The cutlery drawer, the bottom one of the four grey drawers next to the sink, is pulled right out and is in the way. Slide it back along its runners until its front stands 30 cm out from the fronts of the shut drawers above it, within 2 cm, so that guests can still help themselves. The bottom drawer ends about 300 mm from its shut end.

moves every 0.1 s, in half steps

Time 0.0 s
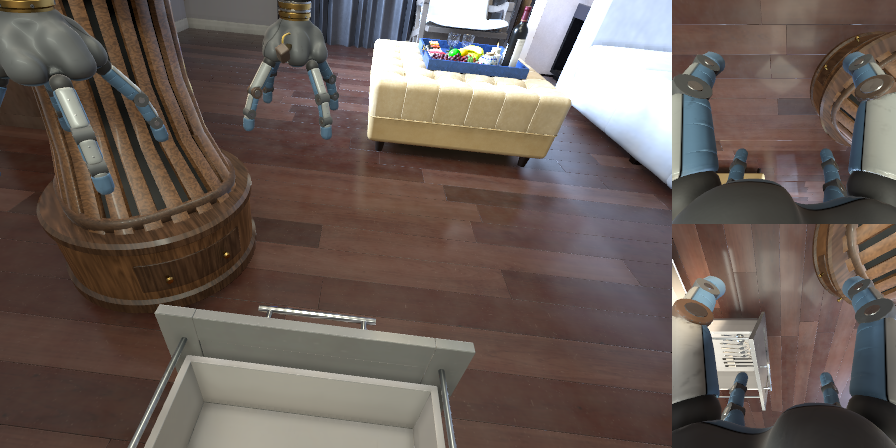C538 R410568365500600500577500564195t500390679i609500679m500609679r391500679e312520390 L481575433500600500423500436195t500610679i610500679m500390679r390500679e381509458

R500498502 L500500502
Le506510513
Le514524536
Le518530550
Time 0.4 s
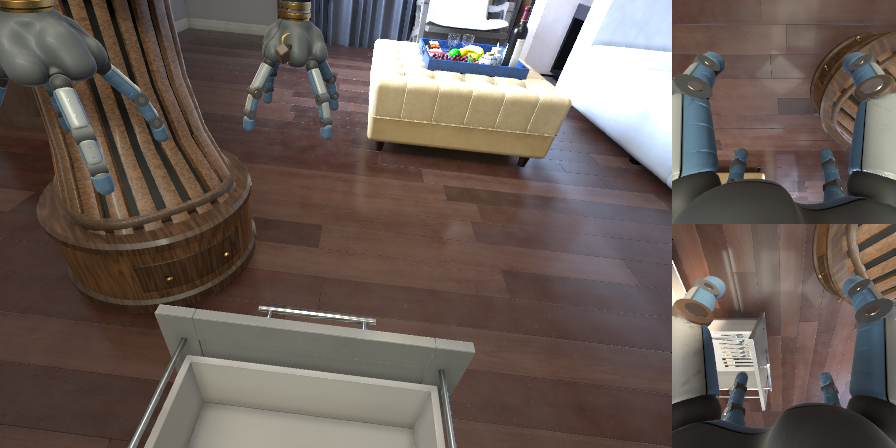C538 R410568365500600500577500564195t500390679i609500679m500609679r391500679e312520390 L481576433500600501423501436195t500610679i610500679m500390679r390500679e382511462

Le522530551
Le524530551
Le526528551
Le527526548
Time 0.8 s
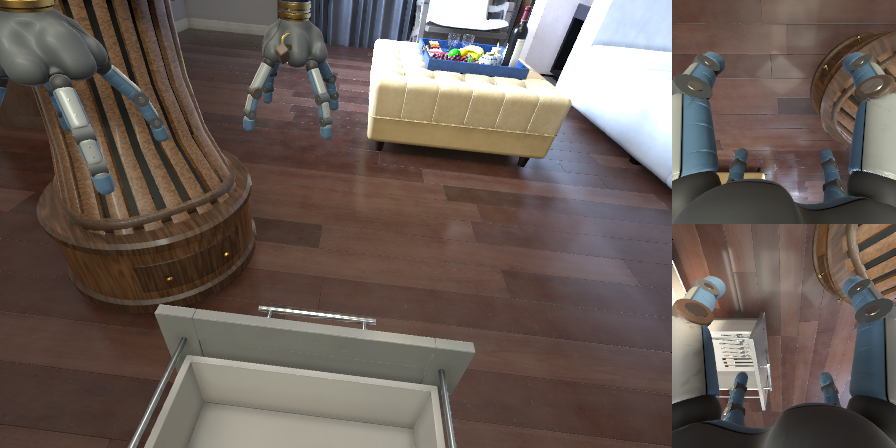C538 R410568365500600500577500564195t500390679i609500679m500609679r391500679e312520390 L481576433500600501423501436195t500610679i610500679m500390679r390500679e386517474

Le529524546
Le529522544
Le528518540
Le528516538
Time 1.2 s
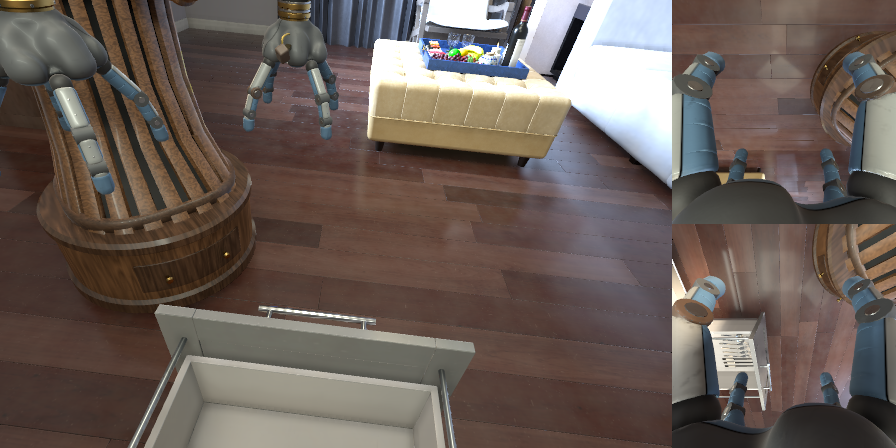C538 R410568365500600500577500564195t500390679i609500679m500609679r391500679e312520390 L481576433500600500423501436195t500610679i610500679m500390679r390500679e392522484

Le530516538
Le530514536
Le529512532
Le526510528
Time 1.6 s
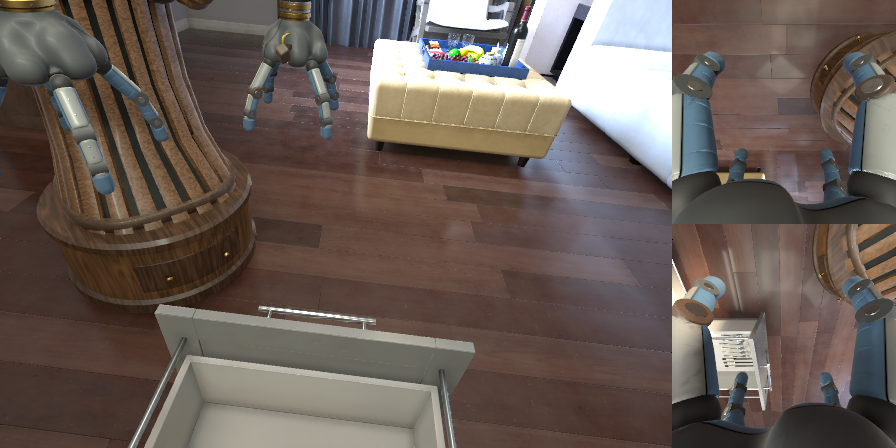C538 R410568365500600500577500564195t500390679i609500679m500609679r391500679e312520390 L481576433500600500423500436195t500610679i610500679m500390679r390500679e398525492

hold
hold
hold
hold
R500506502e502508500 L500504502e505508503
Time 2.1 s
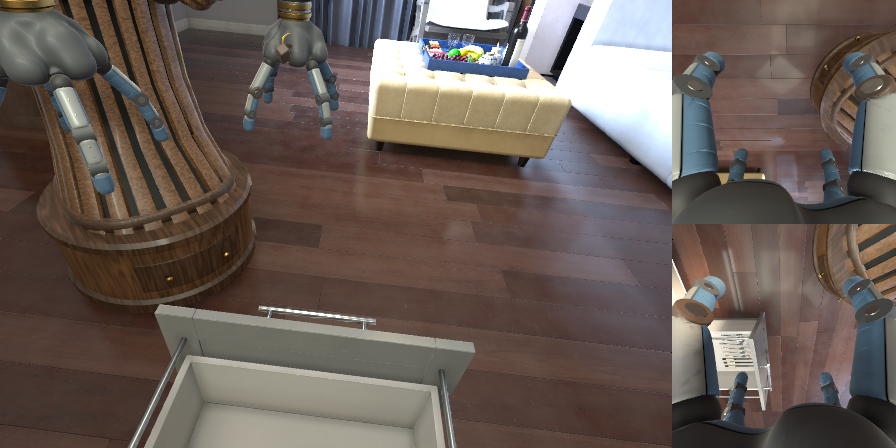C538 R410568365500600500577500564195t500390679i609500679m500609679r391500679e312520390 L481576433500600500423500436195t500610679i610500679m500390679r390500679e399525494

R500516502e502518500 L500516502e505520503
R500526502e502530500 L500528502e502530502
R498536502e500536500 L498536500e502538500
R498546502e500540500 L498546500e500540500
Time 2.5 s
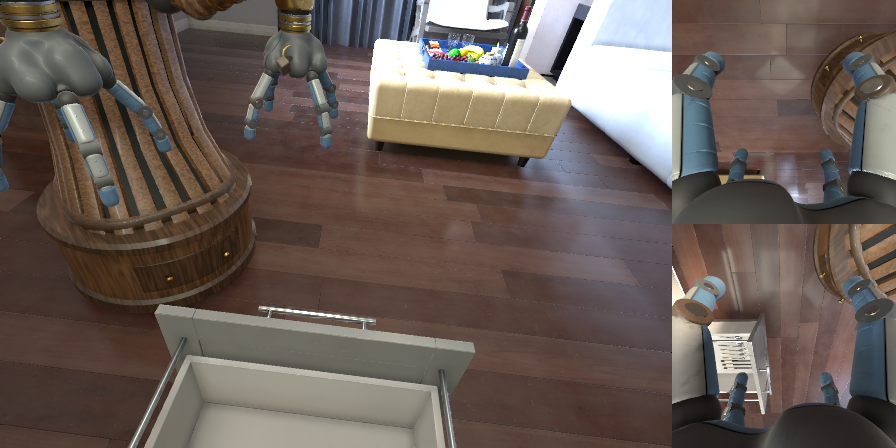C538 R410574365500600500577500564195t500390679i609500679m500609679r391500679e311526390 L481582433500600500423500436195t500610679i610500679m500390679r390500679e400531494

R500548500e500540500 L500548502e500540500
R500540500e502540500 L500542502e500540500
R500540502e500540500 L500540502e500540500
R500538502e502540502 L500538502e502540500
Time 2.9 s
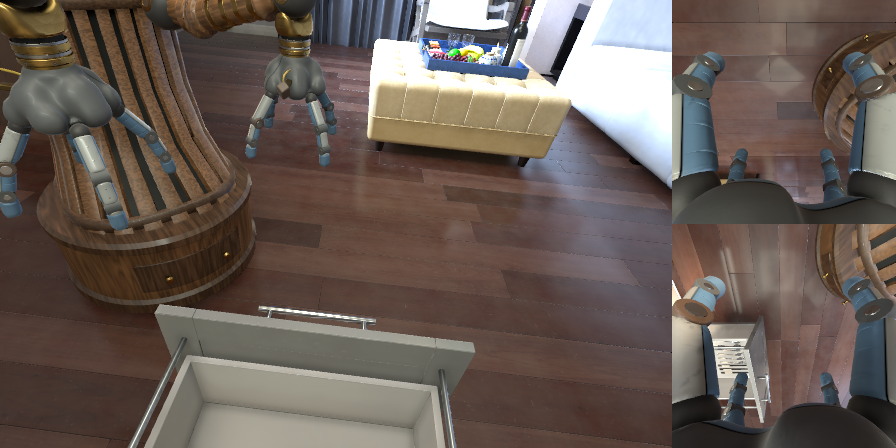C538 R410584365500600500577500564195t500390679i609500679m500609679r391500679e311535390 L481592433500600500423500436195t500610679i610500679m500390679r390500679e399540494

R498536502e502540502 L500538500e502540500
R498538502e500540500 L500538500e502540500
R500538502e502540500 L500536502e502540502
R500536502e502540500 L500536502e502540502
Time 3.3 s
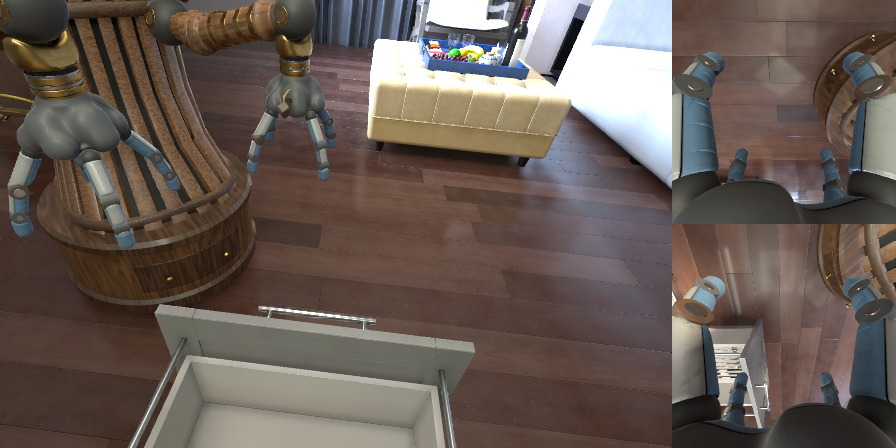C538 R410593365500600500577500564195t500390679i609500679m500609679r391500679e311544390 L481601433500600500423500436195t500610679i610500679m500390679r390500679e399549494

R500538502e502540500 L500538500e502540500
R500538500e502540500 L500538500e502540500
R500536500e502540500 L500536502e502540500
R498536502e500540500 L500538502e502540500
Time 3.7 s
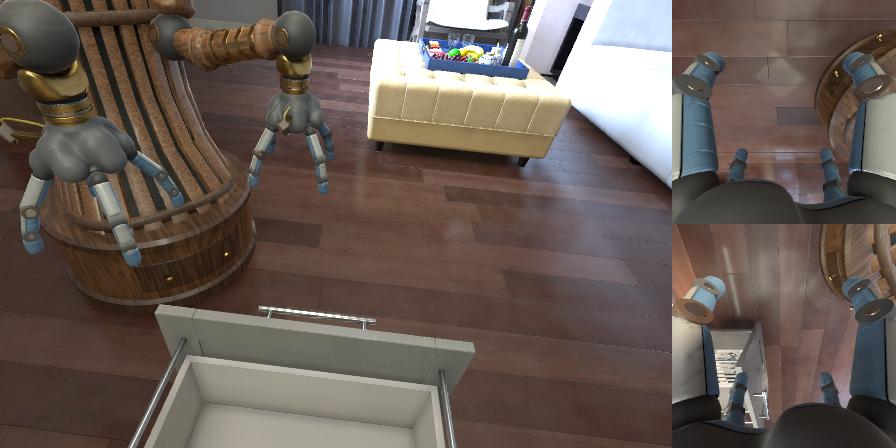C538 R410602365500600500577500564195t500390679i609500679m500609679r391500679e311553390 L482610433500600500423500436195t500610679i610500679m500390679r390500679e399558494

R498538502e500540500 L498540502e502540502
R500538502e502540500 L498538502e502540502
R500534502e502540500 L500534500e502540500
R500528500e504540499 L500528500e504540499
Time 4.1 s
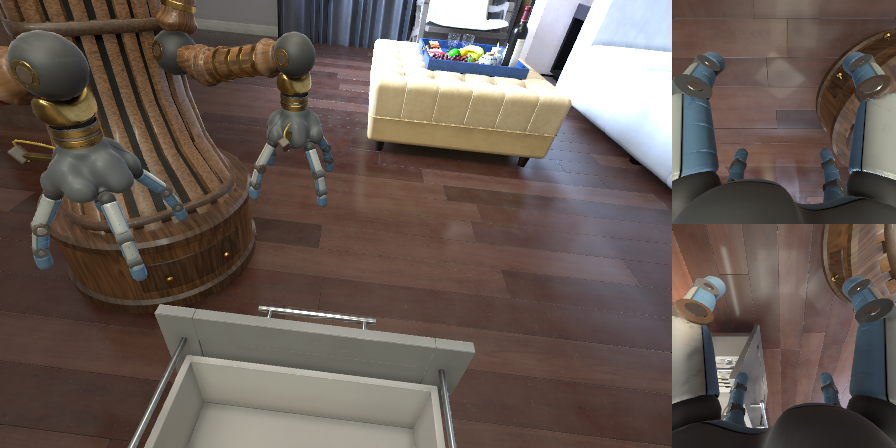C538 R410610365500600500577500564195t500390679i609500679m500609679r391500679e311562390 L481617433500600500423500436195t500610679i610500679m500390679r390500679e399567494

R500516500e504530499 L500518502e504530499
R500506502
R500500502
hold
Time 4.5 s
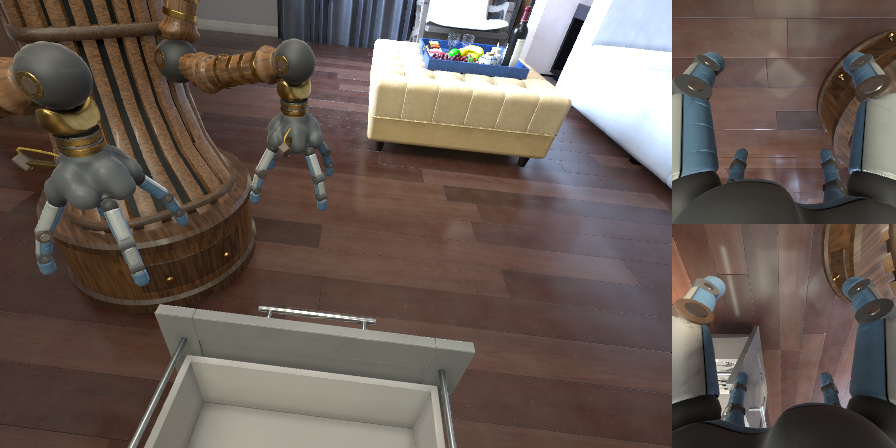C538 R410613365500600500577500564195t500390679i609500679m500609679r391500679e312565390 L481620433500600500423500436195t500610679i610500679m500390679r390500679e400571494

hold
hold
L502500490496500501500t500497500i496500500m500503500r504500500
L507502477492500501500t500491500i491500500m500509500r509500500
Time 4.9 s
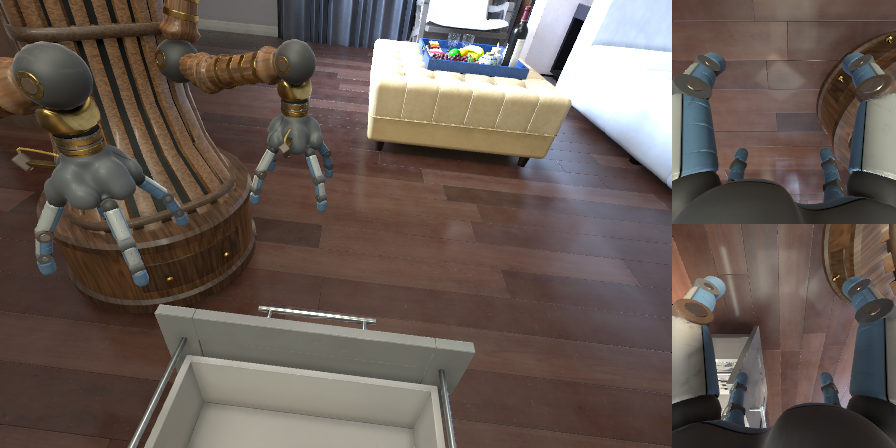C538 R410613365500600500577500564195t500390679i609500679m500609679r391500679e312565390 L482621431500600498423499436195t500608679i607500679m500392679r393500679e400571494

L516506457488500502500t500488500i488500500m500512500r512500500
L523508440486500500500t500490500i489500500m500511500r511500500
L528514429484500500500t500493500i489500500m500511500r511500500
L529518425482500501500t500495500i489500500m500511500r511500500
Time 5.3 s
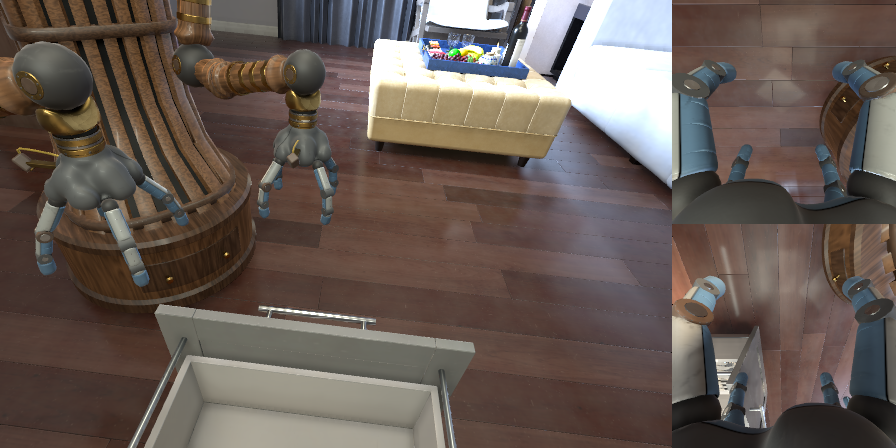C538 R410613365500600500577500564195t500390679i609500679m500609679r391500679e312565390 L487623417499599489423492436169t500595679i593500679m500407679r407500679e410573494

L529520425482500501500t500495500i489500500m500511500r511500500
L529520425482500501500t500494500i489500500m500511500r511500500
L529522423482500501500t500492500i489500500m500511500r511500500
L529522423482500501500t500492500i489500500m500511500r512500500
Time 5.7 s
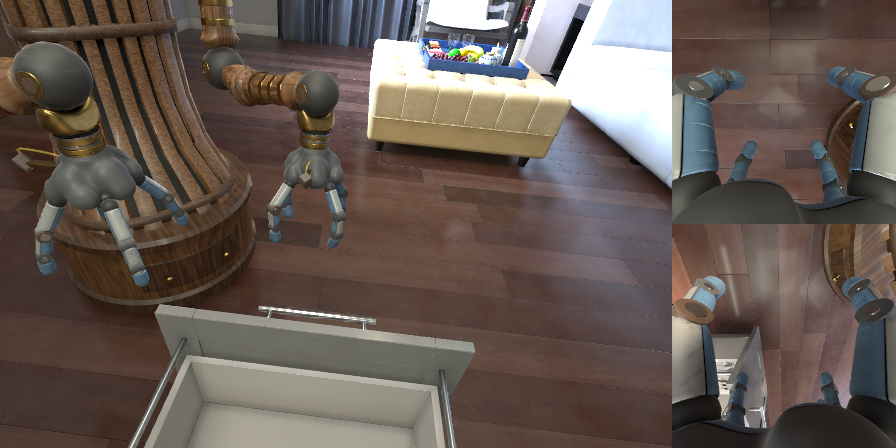C538 R410613365500600500577500564195t500390679i609500679m500609679r391500679e312565390 L493628400498597478424484437147t500587679i579500679m500420679r421500679e428574496

L527522423482500501500t500491500i488500500m500511500r512500500
L525520421482502501500t500491500i488500500m500512500r512500500
L522520420482502501500t500491500i488500500m500512500r512500500e587486499
L520520420480500503500t500491500i489500500m500512500r511500500e580484492
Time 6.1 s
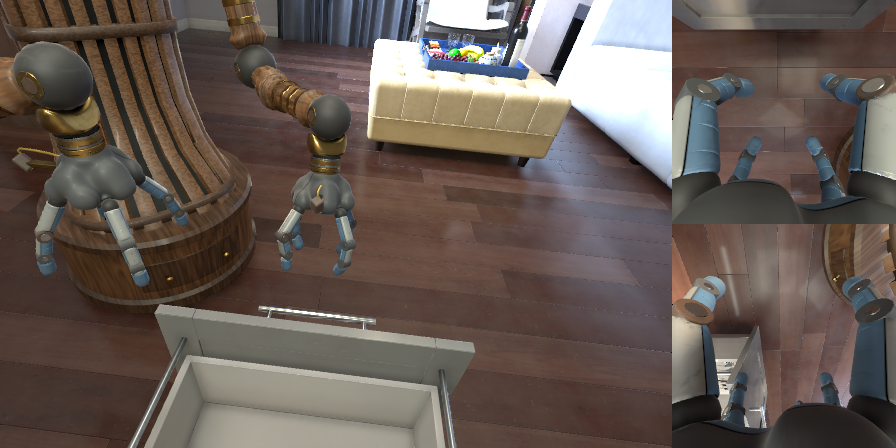C538 R410613365500600500577500564195t500390679i609500679m500609679r391500679e312565390 L499634382497594467424477440122t500576679i566500679m500434679r435500679e449572497

L520518420480500503500t500491500i495500500m500505500r505500500e568482484
L516516419482500501500t500489500i496500500m500505500r504500500e561480475
L512512417482500501500t500488500e552478470
L508508420482500501500t500495499i489500498m500511498r511500498e544480467
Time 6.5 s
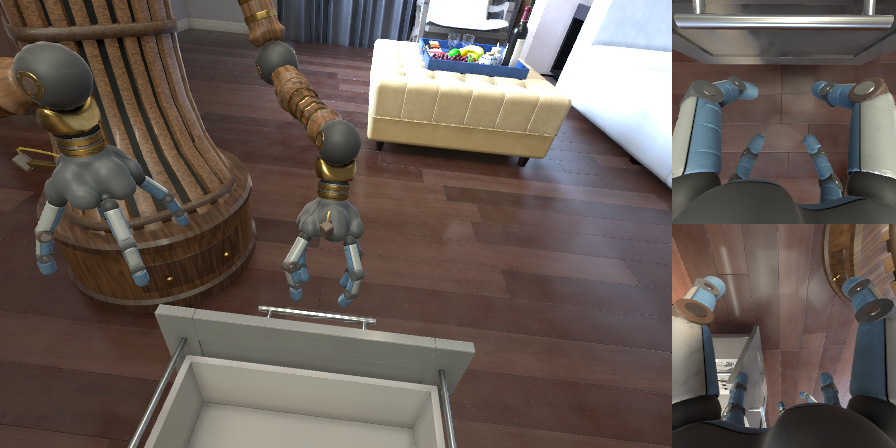C538 R410613365500600500577500564195t500390679i609500679m500609679r391500679e312566390 L502637366496591458424470442105t500564679i561500679m500439679r439500679e464567491

L502504433484500500500t500499500i499500500m500501500r501500500e532484471
L496500446488500500500t500497499i497500499m500503499r503500499
L495496456492500499500t500497500i504500501m500496501r496500501
L497496464
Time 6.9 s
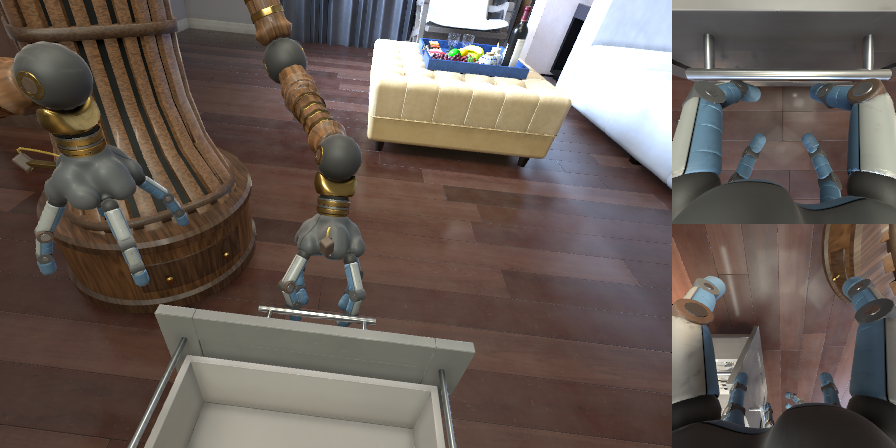C538 R410613365500600500577500564195t500390679i609500679m500609679r391500679e312566390 L502638352496587451424465445098t500560679i556498678m500443679r443500679e471563485

L496498460
L494498448i506503500
L493496438i508504501r499500500
L492496434i509505501
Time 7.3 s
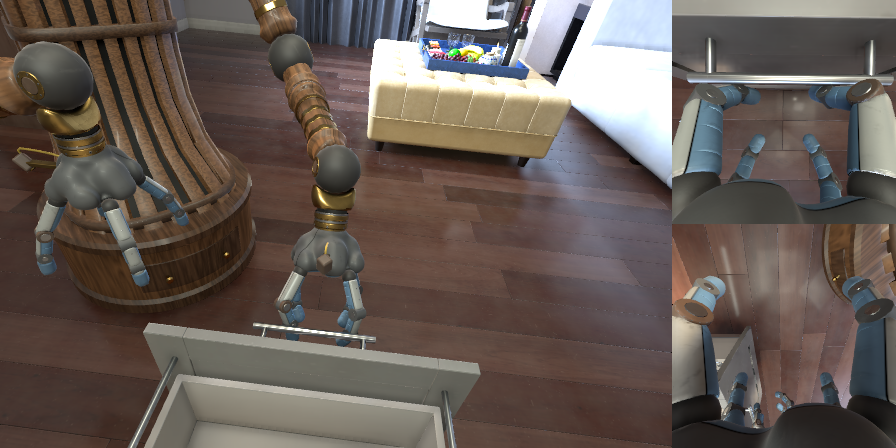C538 R410613365500600500577500564195t500390679i609500679m500609679r391500679e312566390 L501638343496587450425464444099t500559679i554497678m500441679r441500679e475559476

L492494434i509505501
L492494434i509506501
L494494434i509506500e518456429
L495492436i509506500e513454427
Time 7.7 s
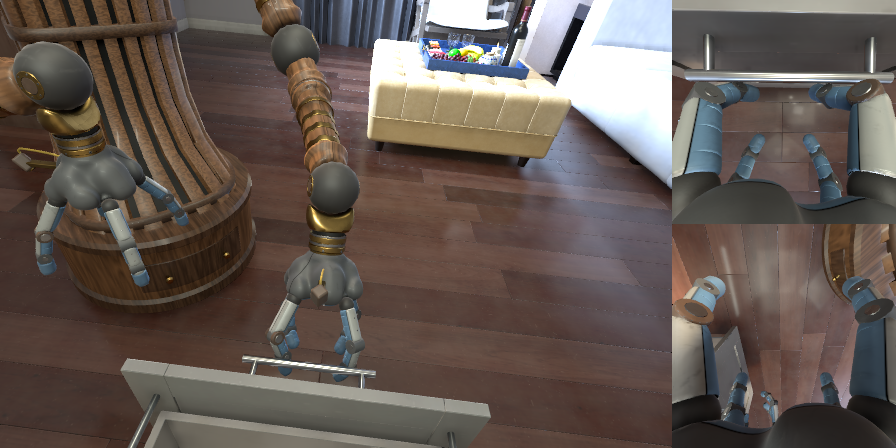C538 R410613365500600500577500564195t500390679i609500679m500609679r391500679e312566390 L500638327496587450425464444099t500559679i558499679m500441679r441500679e479551462

L495492436e505454422
L493492438i509505500
L494490446
L495490456
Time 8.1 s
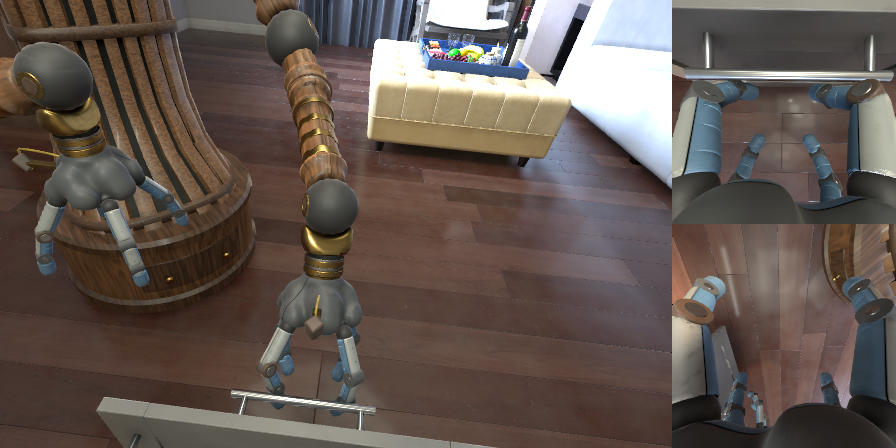C538 R410613365500600500577500564195t500390679i609500679m500609679r391500679e312566390 L499638315495587451425464444099t500559679i560500679m500441679r441500679e479542446

L497492468i508505500
L497494482
L499494492
Li506504501
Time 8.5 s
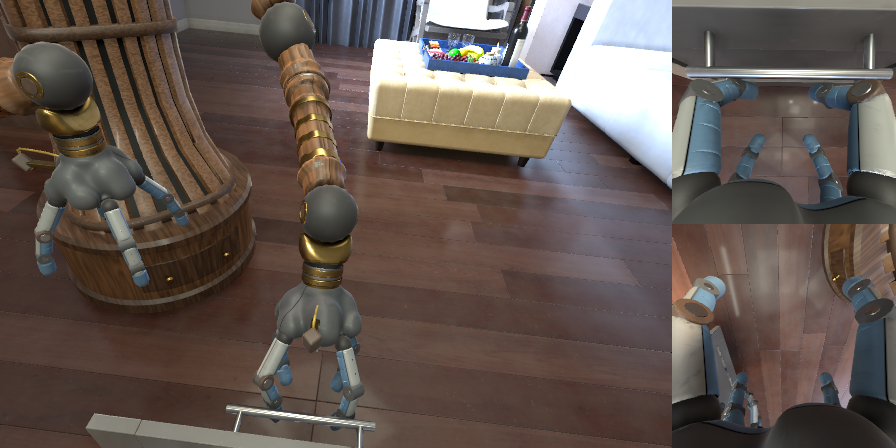C538 R410613365500600500577500564195t500390679i609500679m500609679r391500679e311566390 L498638311496587450425464444099t500559679i562501679m500441679r440500679e477539440

Li505503501
hold
L500494500t500503500i507503500m500496500r497500500
L499492510t500509500i514503499m500491500r491500500
L502486524t500514500i522502499m500486500r486500500
L505474546t500517500i528502498m500483500r483500500
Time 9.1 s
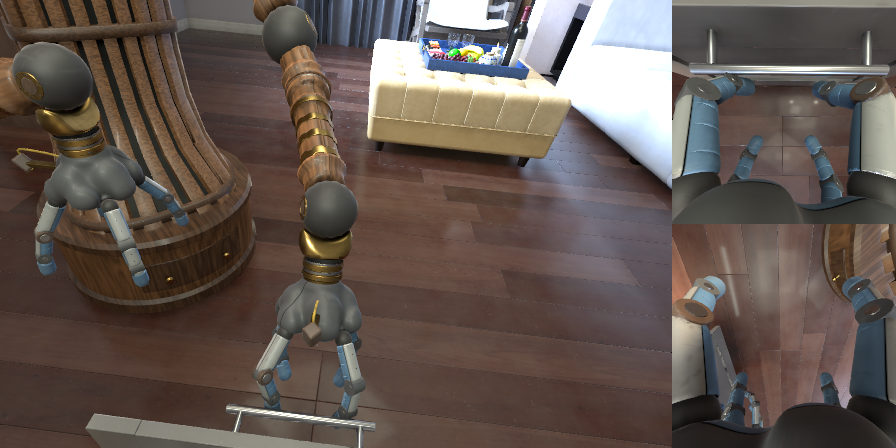C538 R410613365500600500577500564195t500390679i609500679m500609679r391500679e311565390 L499637312496587450425464445110t500565679i567502679m500436679r436500679e478541444

L505462562t500517500i520499499m500482500r482500500
L503444562t500518500i512497500m500481500r481500500e518538582
L502430556t500519500i509497500m500481499r481500499e517528570
L505426546t500516500i511498500m500481499r481500499e512518551
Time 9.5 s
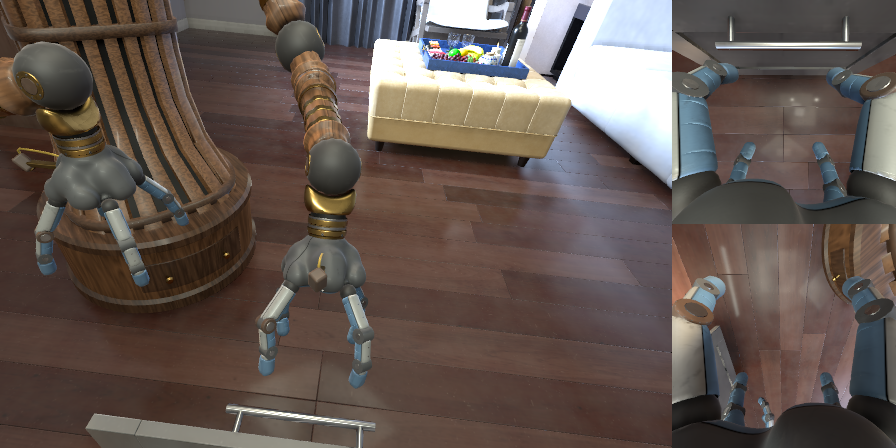C538 R410613365500600500577500564195t500390679i609500679m500609679r391500679e311566390 L500627324496586450424465445154t500587679i592501678m500414680r414500680e482550463

L503432534t500518500i514499501m500482500r482500500e509510533
L501448520t500511501i513500501m500485500r485500500e509502517
L498468512i508500500e505498507
L499484508t500505500
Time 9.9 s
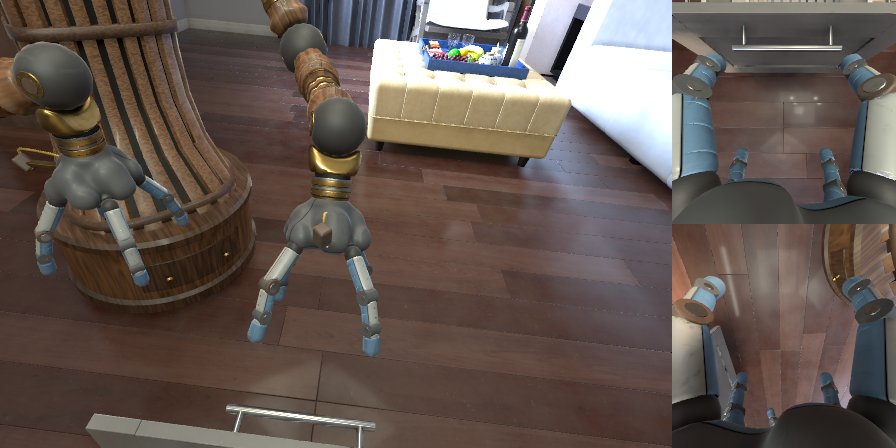C538 R410613365500600500577500564195t500390679i609500679m500609679r391500679e312566390 L500613331496586450424465445195t500607680i609500679m500391679r391500679e483552468

L501494504t500503499
hold
hold
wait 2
L498496500
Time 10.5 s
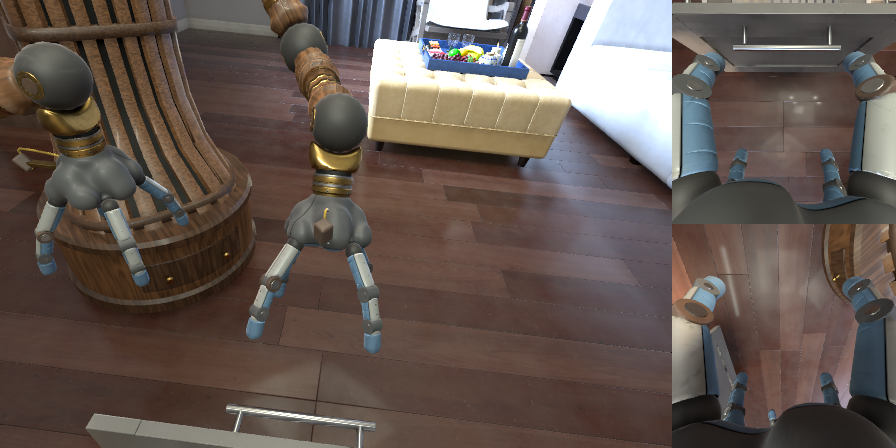C538 R410613365500600500577500564195t500390679i609500679m500609679r391500679e312565390 L500613331496587450424465445195t500610679i609500679m500390679r390500679e483552469

hold
hold
hold
hold
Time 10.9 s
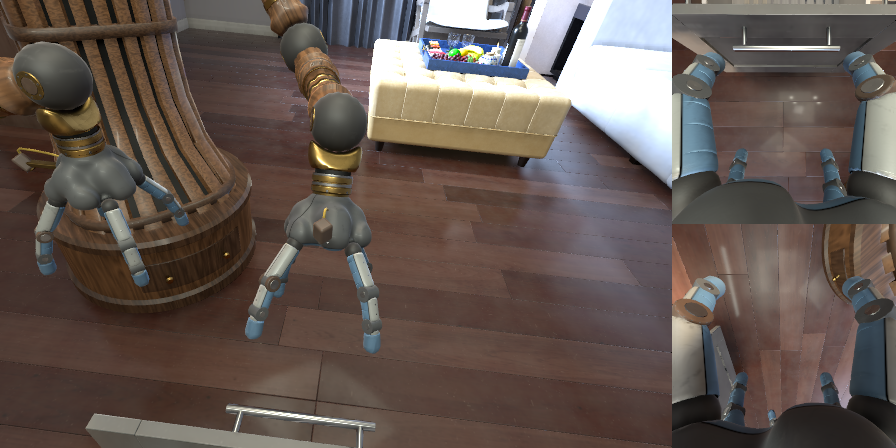C538 R410613365500600500577500564195t500390679i609500679m500609679r391500679e311565390 L500612331496587450424465445195t500610679i609500679m500390679r390500679e483552468

hold
hold
hold
hold
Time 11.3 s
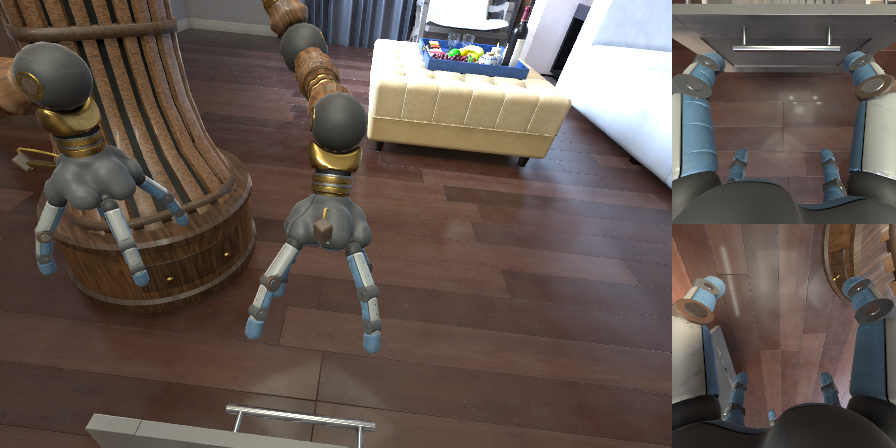C538 R410613365500600500577500564195t500390679i609500679m500609679r391500679e311565390 L500612331496587450424465445195t500610679i609500679m500390679r390500679e483552468

done
